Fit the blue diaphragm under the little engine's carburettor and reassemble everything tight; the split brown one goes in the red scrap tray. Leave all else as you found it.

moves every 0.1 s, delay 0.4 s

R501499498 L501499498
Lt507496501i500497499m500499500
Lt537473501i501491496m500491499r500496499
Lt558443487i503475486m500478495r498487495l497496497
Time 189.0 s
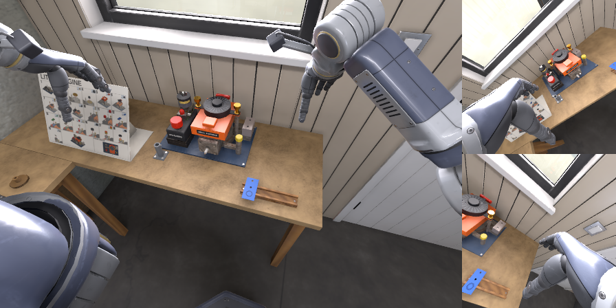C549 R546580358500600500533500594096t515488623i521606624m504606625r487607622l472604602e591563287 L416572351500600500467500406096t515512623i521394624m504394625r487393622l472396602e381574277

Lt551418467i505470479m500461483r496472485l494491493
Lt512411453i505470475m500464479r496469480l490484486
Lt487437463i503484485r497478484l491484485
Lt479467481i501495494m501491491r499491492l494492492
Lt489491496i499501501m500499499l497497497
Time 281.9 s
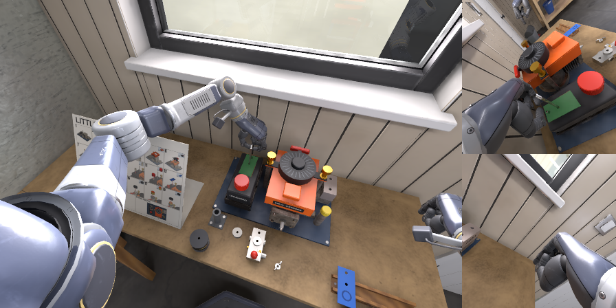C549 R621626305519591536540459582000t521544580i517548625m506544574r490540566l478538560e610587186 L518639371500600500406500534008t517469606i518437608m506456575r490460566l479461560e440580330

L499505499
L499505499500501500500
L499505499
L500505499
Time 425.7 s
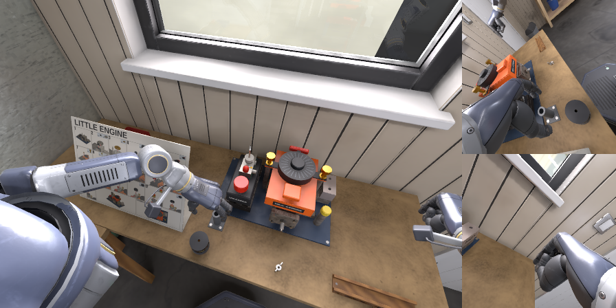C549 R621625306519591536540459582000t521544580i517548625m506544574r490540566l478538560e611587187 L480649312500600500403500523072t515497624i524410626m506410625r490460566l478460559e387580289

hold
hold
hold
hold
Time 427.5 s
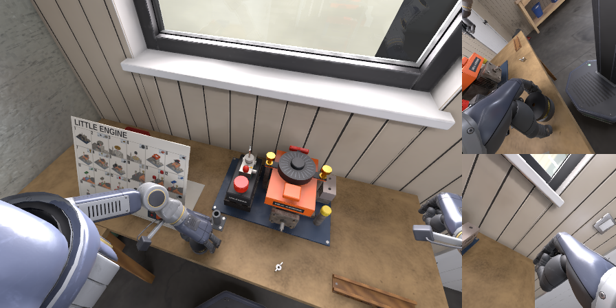C549 R621625306519591536540459582000t521544580i517548625m506544574r490540566l478538560e611587187 L474670303500600500405500532072t515497624i524410626m506410625r490460566l478460559e387589283

Lt500490500i500510500m500511500
Lt500501500i500500499m501500500
Lt500495499i499501499m500502499r500500499
Lt501488499i499503500m500504499r500500497l501500498
Lt501485499i499506500m500506499
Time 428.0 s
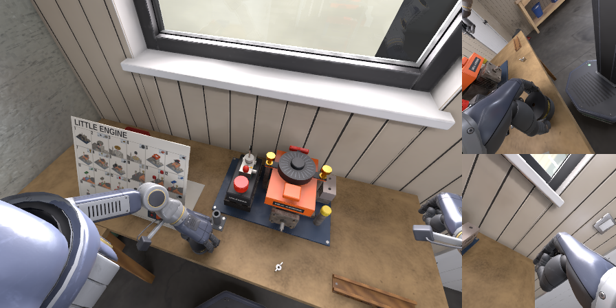C549 R621625306519591536540459582000t521544580i517548625m506544574r490540566l478538560e611587187 L474670303500600500405500532053t515487624i524418626m506420625r490460566l478460559e387589283

Lm500507499r500500497l501500497
Lt501486498i500509499m500509498r500500497
Ll501500498
Lr500500497l500500498
Lt500485498l500500498
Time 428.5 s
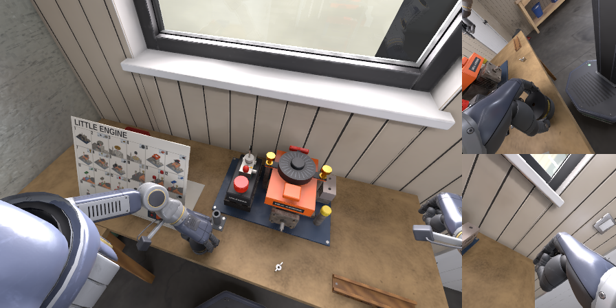C549 R621625306519591536540459582000t521544580i517548625m506544574r490540566l478538560e611587187 L474670303500600500405500532052t515485624i524418626m506420625r490460563l479460557e387589283

L500498499
L500492499i499507500r500499497l500499498
L500484500
L501473501e495484504
L502463505501499500500t501485498r500499499l500499498e495478507
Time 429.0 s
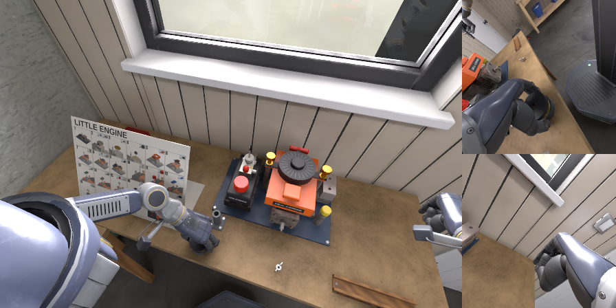C549 R621625306519591536540459582000t521544580i517548625m506544574r490540566l478538560e611587187 L474670303500600500405500532051t515486624i524419625m506420625r490460560l479460554e387589283

L508458512500496500500
L513457519500493500500
L516456523500492500500r499499499
L516456524500493500500e506481523
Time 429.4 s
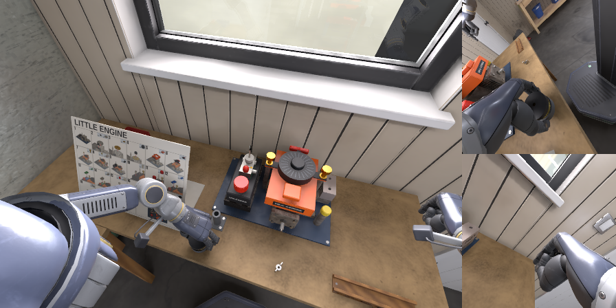C549 R621625306519591536540459582000t521544580i517548625m506544574r490540566l478538560e611587187 L475662303500600500405500532051t515486624i524419626m506421625r490459557l478459552e385582284

L516457524500493500500
L516457524500492500500
L516457524500492500500
L516457525500492500500e512477523
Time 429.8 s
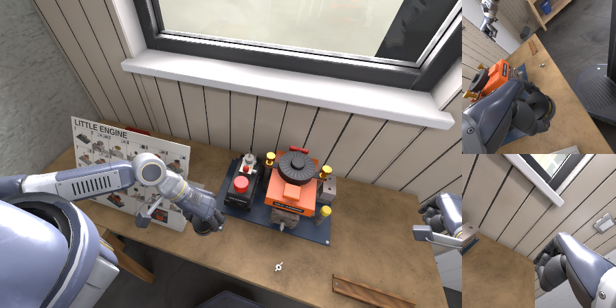C549 R621625306519591536540459582000t521544580i517548625m506544574r490540566l478538560e611587187 L481642312500600500403500522051t515486624i524419626m506421625r490458556l478459551e387575292

L518460528500491499500e514476523
L521465532500490499500e518478525
L524476536500488500500e522484527
L526487540501487500500e526488527
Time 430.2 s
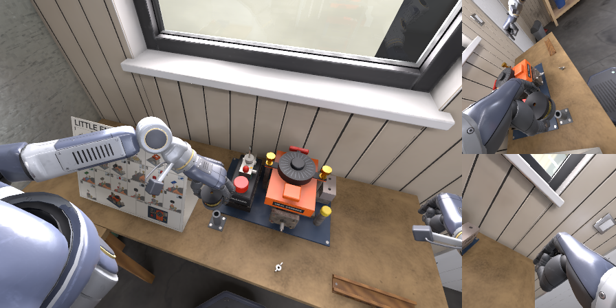C549 R621625306519591536540459582000t521544580i517548625m506544574r490540566l478538560e611587187 L488624323499600500401499511051t515486624i524419626m506421625r489458556l478458551e391566302

L527498542501487500500e527493526
L527507541500487500500e530497525
L526513540500487500500e531500523
L524514538501488499500e530504520
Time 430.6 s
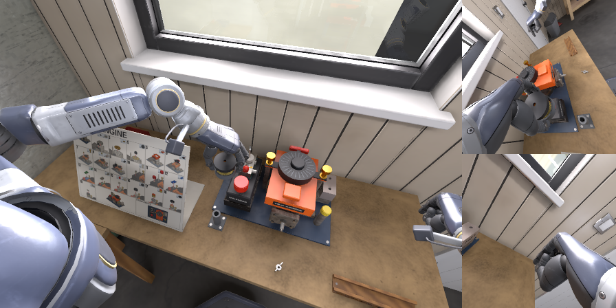C549 R621625306519591536540459582000t521544580i517548625m506544574r490540566l478538560e611587187 L498611338500600499400500494051t515486624i524419626m506421625r489458556l478458551e401558314

L518512530501491499500e523504514
L511511520501494500500t502485498r500499500
L505510509501496500500
L501507503
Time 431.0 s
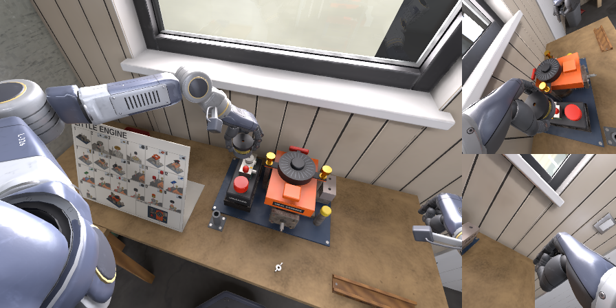C549 R621625306519591536540459582000t521544580i517548625m506544574r490540566l478538560e610587187 L510614356500600499403499475051t515486624i524419626m506421625r489458556l478458551e414558323

L499504500
hold
hold
hold
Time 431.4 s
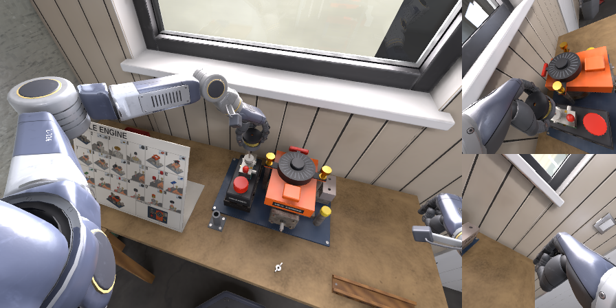C549 R621626305519591536540459582000t521544580i517548625m506544574r490540566l478538560e610587186 L515618363500600499405500467051t515486624i524419626m506421625r490457556l478458551e419559326

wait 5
L499500499501500500500
L498501500501500501500
L498501501
L498501501501500501500
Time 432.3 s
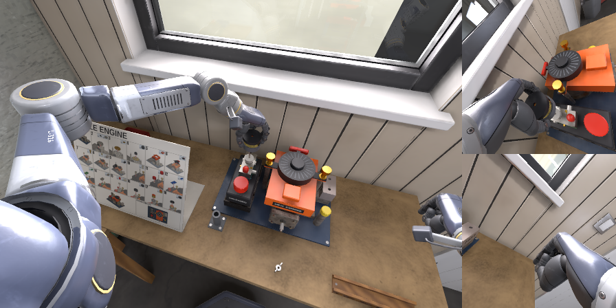C549 R621626306519591536540459582000t521544580i517548625m506544574r490540566l478538560e610587187 L515619364500600500406500467051t516486624i524419626m506421625r490457556l478458551e419560326

L499503499
L499504499
L499504499
L499504499
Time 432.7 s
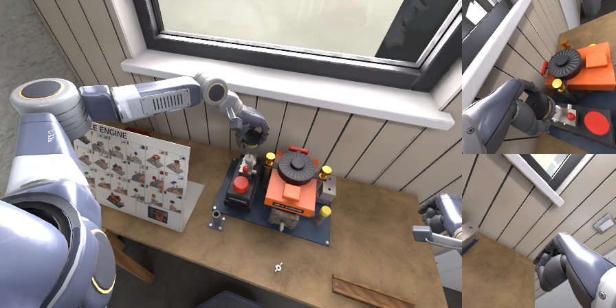C549 R621626306519591536540459582000t521544580i517548625m506544574r490540566l478538560e610587187 L515620364499600501406499467051t516486624i524419626m506421625r490457556l478458551e419560326

L499505499
L500505499
L500504499
L499504499
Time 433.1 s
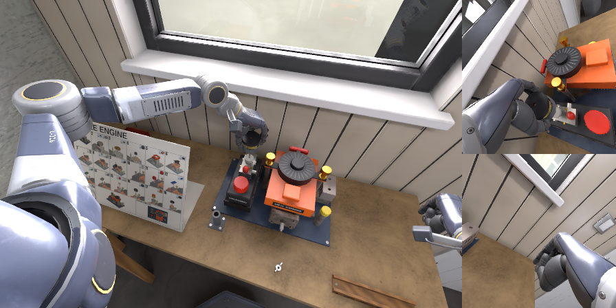C549 R621626306519591536540459582000t521544580i517548625m506544574r490540566l478538560e610587187 L514622364499600501406499467051t516486624i524419626m506421625r490457556l478458551e419561326

L499505499
L499505499
L499504499
L499504500
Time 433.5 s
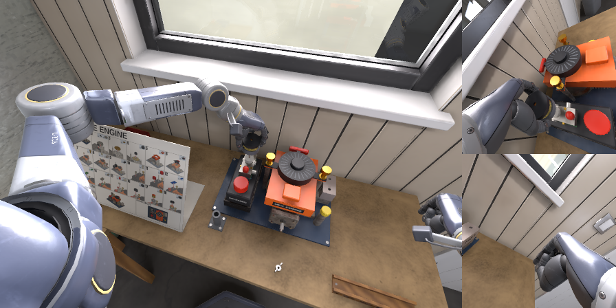C549 R621626306519591536540459582000t521544580i517548625m506544574r490540566l478538560e610587187 L515624364499600501406499467051t516486624i524419626m506421625r490457556l478458551e419562326

L499504500e502501501
L499504499e502501501
L499504499e500501500
L499505499
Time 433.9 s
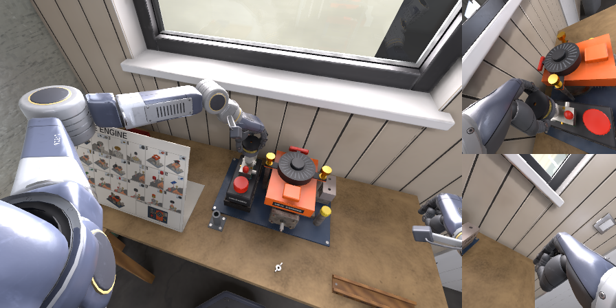C549 R621626306519591536540459582000t521544580i517548625m506544574r490540566l478538560e610587187 L514627364499600501406499467051t516486624i524419626m506421625r490457556l478458551e419564326

L499505499
L499504499t500485498m500506499
L499504499
L500504499
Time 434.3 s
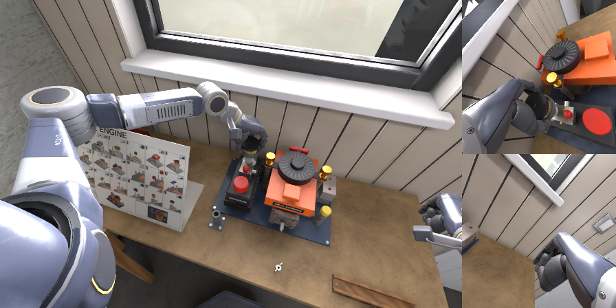C549 R621625306519591536540459582000t521544580i517548625m506544574r490540566l478538560e611587187 L514629364499600501406499467051t516486624i524419626m506421625r490457556l478458551e420564326

hold
L499500499
hold
hold
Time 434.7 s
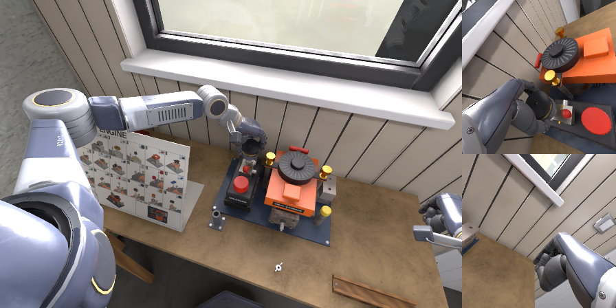C549 R621625306519591536540459582000t521544580i517548625m506544574r490540566l478538560e611587187 L514631364499600501406499467051t515486624i524419626m506421625r490457556l478458551e420565326

hold
hold
L500497499
L500494499
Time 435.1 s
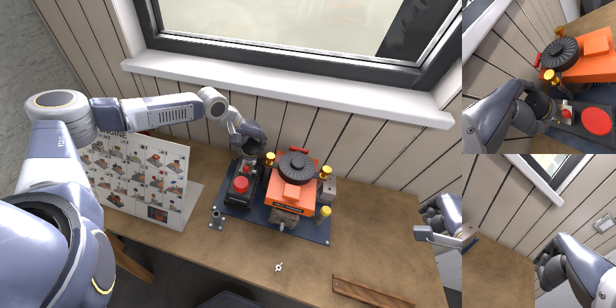C549 R621625306519591536540459582000t521544580i517548625m506544574r490540566l478538560e611587187 L514631364499600501406499467051t515486624i524419626m506421625r490457556l478458551e420565326

L499493499
L499494500
L499496500
hold
L499499499
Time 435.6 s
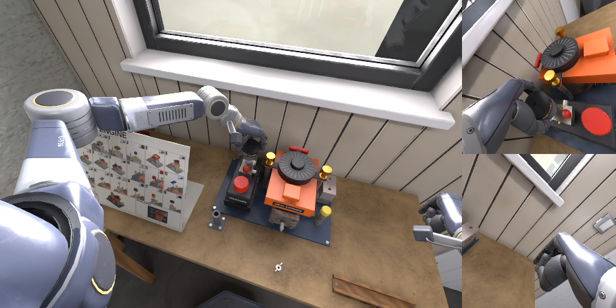C549 R621625306519591536540459582000t521544580i517548625m506544574r490540566l478538560e611587187 L515630364499600501406499467051t515486624i524419626m506421625r490457556l478458551e420564326

hold
hold
L499500500495500499500
L499501501491500498500
L499502500
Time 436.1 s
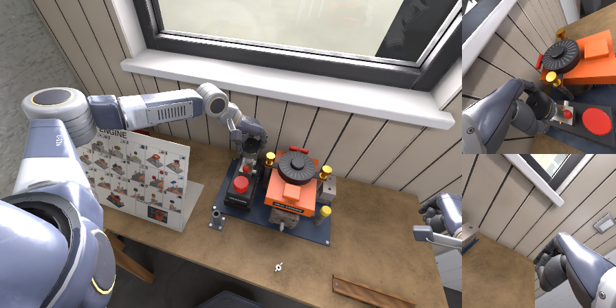C549 R621625306519591536540459582000t521544580i517548625m506544574r490540566l478538560e610587187 L514629364499600501406499467051t515486624i524419626m506421625r490457556l478458551e419564326

L499504499498500499500
L499504499
L499504499
hold
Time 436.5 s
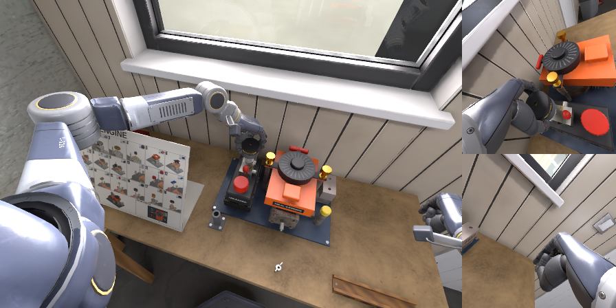C549 R621625306519591536540459582000t521544580i517548625m506544574r490540566l478538560e611587186 L514629364500600493406498467051t515486624i524419626m506421625r490457556l478458551e420567326

hold
hold
hold
hold
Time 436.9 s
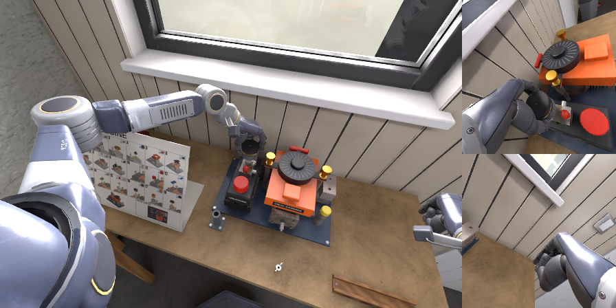C549 R621625306519591536540459582000t521544580i517548625m506544574r490540566l478538560e611587187 L514631364501600493406498467051t515486624i524419626m506421625r490457556l478458551e420568326

hold
hold
L499499499
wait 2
L499501499t502485498i499508499m499507499
L499504499501500500500e500498500
L499505498502500500500
L500503498503500500500
L499503498504500500500
L499504498504500500500
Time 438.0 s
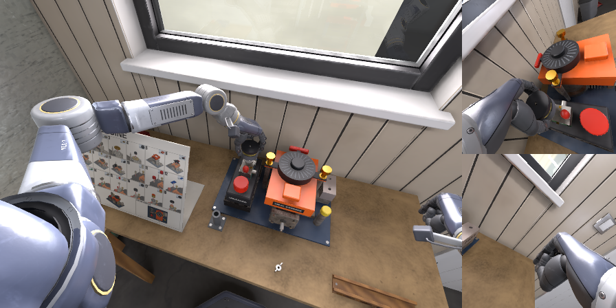C549 R621625306519591536540459582000t521544580i517548625m506544574r490540566l478538560e610587187 L514632364501600493406498467051t515486624i524419626m506421625r490457556l478458551e420568326

L499504498503500500500
L499503498
L499502499
hold
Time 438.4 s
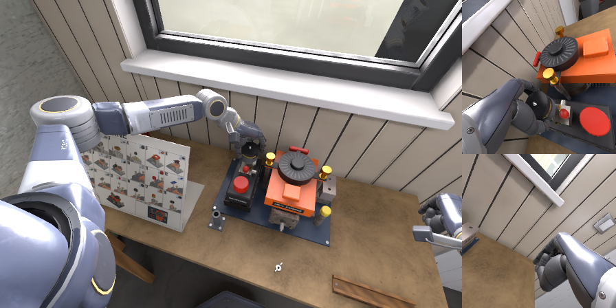C549 R621626305519591536540459582000t521544580i517548625m506544574r490540566l478538560e610587186 L514634364501600498406500467051t516486624i524419626m505421625r490457556l478458551e420568326

hold
hold
Lt500492500i500504500m500503500
Lt500501500i500501500m500501500
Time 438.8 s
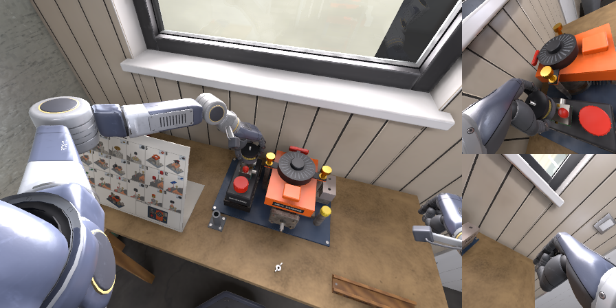C549 R621626305519591536540459582000t521544580i517548625m506544574r490540566l478538560e610587186 L514636364501600499406500467051t516486624i524419626m505421625r490457556l478458551e419569325

Lt500502500i500498500m500499500
Lt500503500i500497500m500497500
Lt500503500i500496500m500496500
Lt500507500i500493500m500492500r500501502l500501501
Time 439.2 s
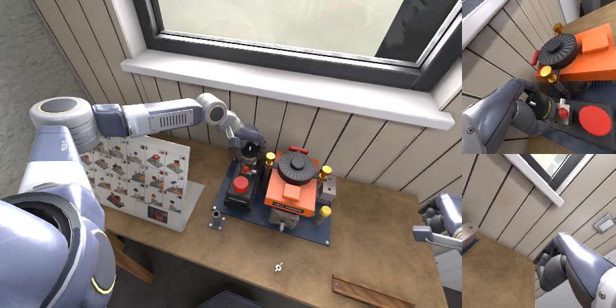C549 R621626306519591536540459582000t521544580i517548625m506544574r490540566l478538560e610587187 L514636364501600499406500467052t515487625i524419626m505421626r490457556l478458551e419569325

Lt500508500i500494500m501491500r500502504l501502505
Lr500501503l500501504
Lr500501506l501502504
Ll501501504
L499494499r500501505l501501504
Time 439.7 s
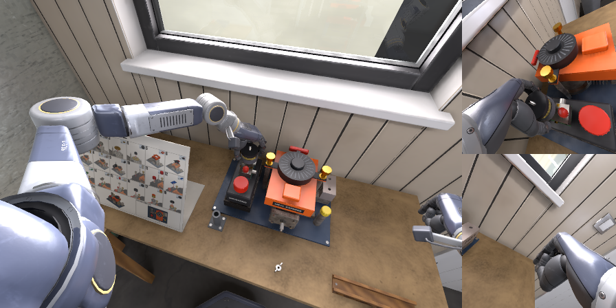C549 R621626306519591536540459582000t521544580i517548625m506544574r490540566l478538560e610587187 L514636364500600499406500467067t515494625i524411626m505413626r490458558l478460552e419569326

L499486499r500500502
L499475499r500500502
L500465499l500500501e499481501
L501462493500502500500t500492500i500507500m500508500e499478501
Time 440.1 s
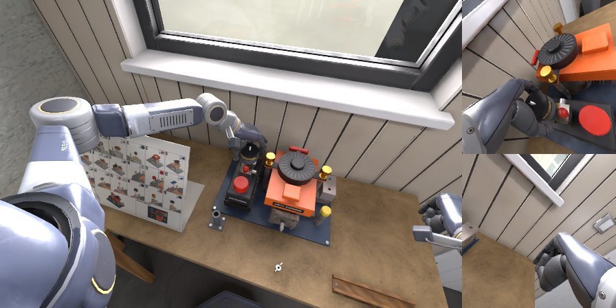C549 R621626306519591536540459582000t521544580i517548625m506544574r490540566l478538560e610587187 L514635364500600499406500467072t515497624i524410626m506409626r490459564l479461558e419568325

L504465483501507500500t500488500i500511500m500512500e498483499
L506472471500512500500t500489500i500511500m500512500e498490499
Re500499501 L508480463500515500500t500490500i500511500m500512500e499494500
L509486459500516500500t500490500i500512500m500512500e500498500
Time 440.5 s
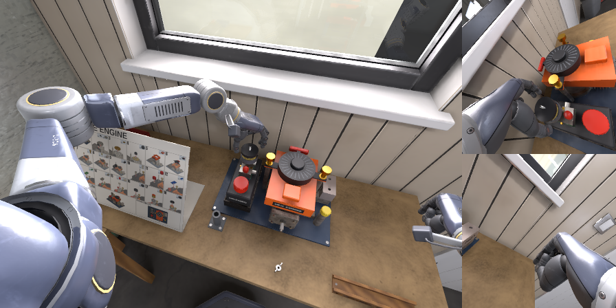C549 R621626305519591536540459582000t521544580i517548625m506544574r490540566l478538560e610587187 L514621363501600500405500468070t515496625i524411626m506411626r490459566l478461559e418561325

L509488458500517500500t500491500i500506500m500506500e502499501
L510490458500517500500t500499500e504499502
L510495458500517500500t500497499i499504499m500504499r500500499l501499499e508503504
L510501458499518500500t500498500i500503500m500502500r500500501l501500500e510506505
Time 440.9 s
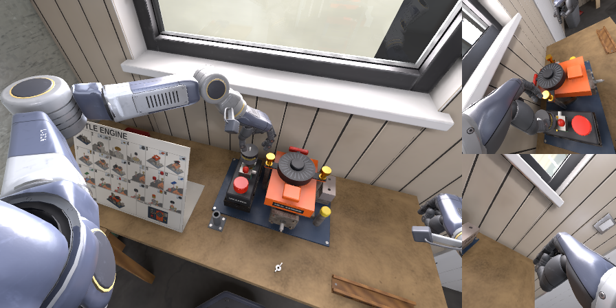C549 R621626306519591536540459582000t521544580i517548625m506544574r490540566l478538560e610587187 L518612348500600500401500489040t515482625i524426626m506427626r490459566l478461560e417558325

L509507458499518500500t500496499i500503499m500502499r500501500
L509517458500517500500t500491498i500504499m500504498r500500498l500500498
L509525460500516500500t500499500i500501500m500501500r501500500l500499500
L508532463499515500500t500496500i500502500m500503500r500500499l500499499e517517506
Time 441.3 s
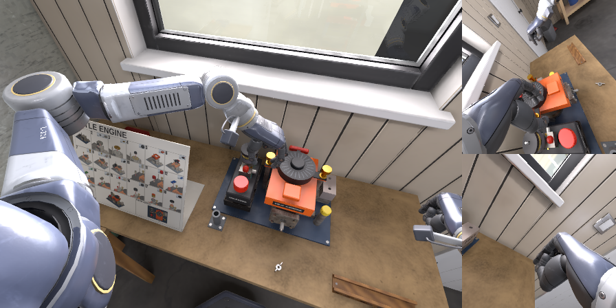C549 R621625306519591536540459582000t521544580i517548625m506544574r490540566l478538560e611587187 L522610330500600501401500515030t515477624i523432625m506432625r490459565l479461559e420558326

L507537466500513500500t500503501i500497501m500498501r500500502l500500501
L507539468500513500500i500498500
L507539469500513500500r500500501
L506540470500512500500e520524501
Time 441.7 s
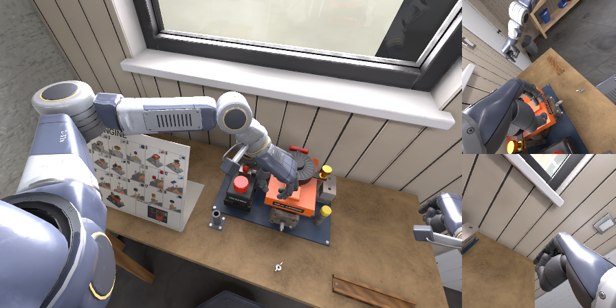C549 R621625306519591536540459582000t521544580i517548625m506544574r490540566l478538560e611587187 L526618315500600500407500537024t515472623i524434625m506434625r490460565l479461558e424562328

L506540469500512499500m500499500e521522500
L506539470500512499500e522522499
L506537472500512500500e522523498
L505531476500510500500e520520497
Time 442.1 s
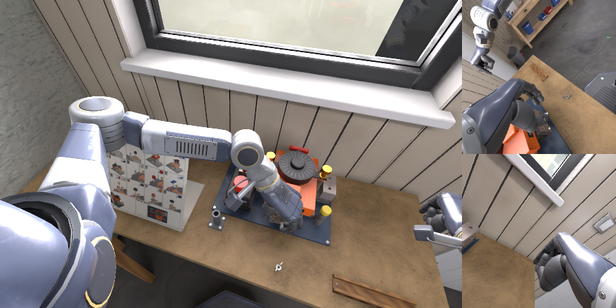C549 R621625306519591536540459582000t521544580i517548625m506544574r490540566l478538560e611586187 L529637300499600500417499556027t515474624i524432625m506432625r490460566l478461559e435574330

L503522482500507500500e514514497
L501512489500504499500
L499505495
hold
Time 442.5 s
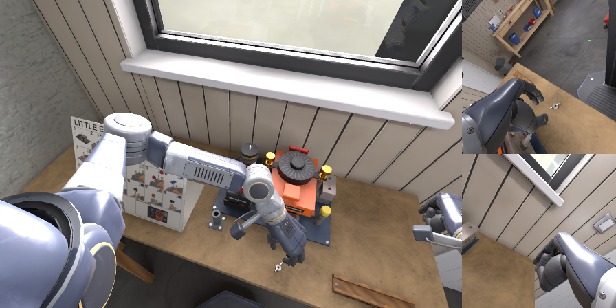C549 R621625306519591536540459582000t521544580i517548625m506544574r490540566l478538560e610587187 L532654288499600500428500570028t515474624i524432625m506431625r490460566l478461559e444583329

L499499500
hold
hold
hold
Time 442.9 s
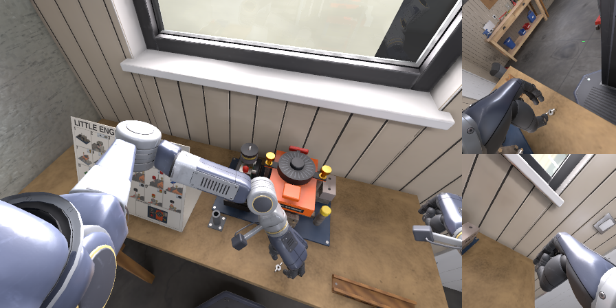C549 R621625306519591536540459582000t521544580i517548625m506544574r490540566l478538560e610587187 L533657285500600500431500572028t515474624i524432625m506431625r490460566l478461559e446586329

hold
L499508500500501500500
L499518500500502500500
L499524500500502500500
L498525500e504512495
L498521499501501500500
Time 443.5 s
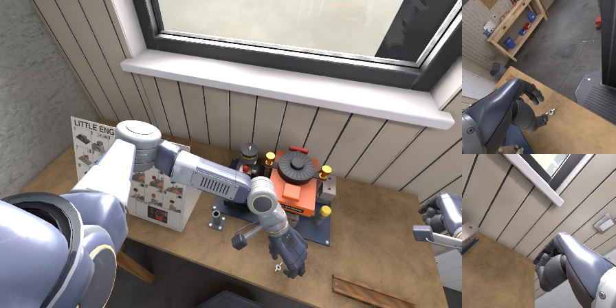C549 R621625306519591536540459582000t521544580i517548625m506544574r490540566l478538560e610587187 L533659285500600500431500573028t515474624i524432625m506431625r490460566l478461559e446587328

L499514499
L499507499500500500500
hold
hold
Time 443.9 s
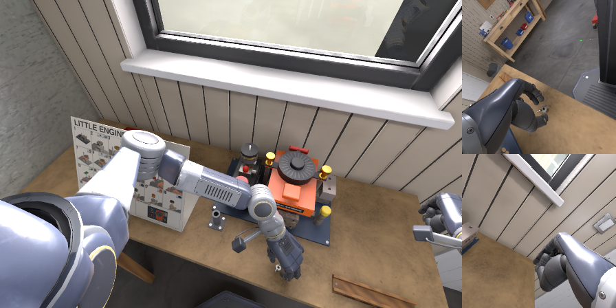C549 R621625306519591536540459582000t521544580i517548625m506544574r490540566l478538560e610587187 L533669285500600500433500574028t515474624i524432625m506431625r490460566l478461559e447592326

Lt500497500i500503500m500504500
Lt500496500i500504500
Lm500505500
Lt500496500i500504500m500505500
Lt500496500i500504500m500505500
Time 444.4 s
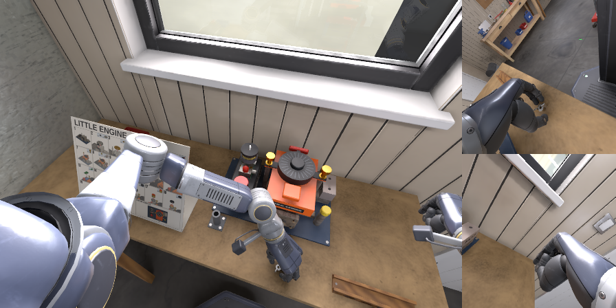C549 R621625306519591536540459582000t521544580i517548625m506544574r490540566l478538560e610587187 L533671285500600500433500574028t515475624i524432625m506432625r490460566l478461559e448593326

Li500504500m500505500
Lt500496500i500504500m500505500
Lt500496500i500504500m500505500
Lt500496500i500504500m500505500
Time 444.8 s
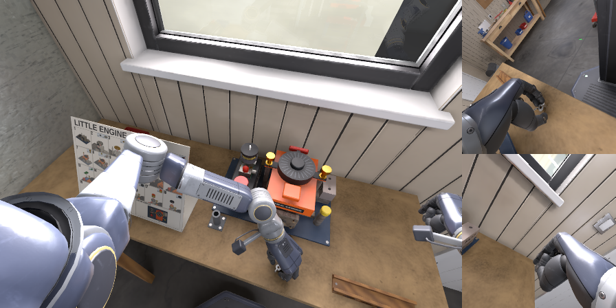C549 R621625306519591536540459582000t521544580i517548625m506544574r490540566l478538560e610587187 L533671285500600500433500574019t515471624i524437625m506438625r490460566l478461559e448593326

Lt499500500i500504500m500500499
Li500505500m500499500
Lt500494498i499501499m500503498
Lt501488497i499502498m500506498r500500497l500500498
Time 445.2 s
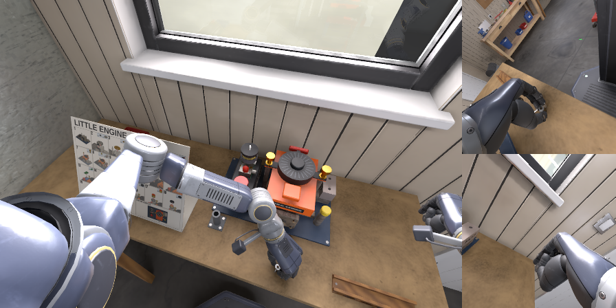C549 R621625306519591536540459582000t521544580i517548625m506544574r490540566l478538560e610587187 L533671285500600500433500574011t515468625i524442625m506443626r490460566l478461559e448593326

Lt502487496i499502498l501500497
Lt501489498r500500497
Lt500491498i499505499r500500497l501499497
Lr500500497
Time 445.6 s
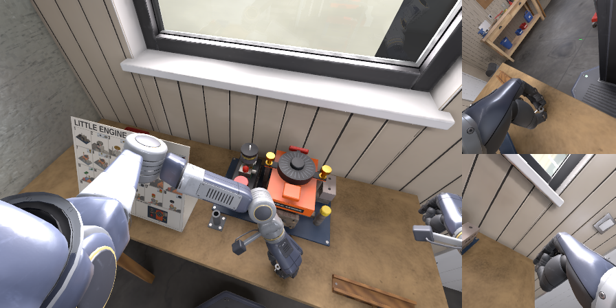C549 R621625306519591536540459582000t521544580i517548625m506544574r490540566l478538560e610587187 L533671285500600500433500574010t515468624i524444625m506443625r490460566l478461559e448593326

Lt500490497i499506498m499506498r500500497l500499498
Lr500500497l500500498
L499499500t500489497l500500498
L499495500t500488496r500499497l500499498
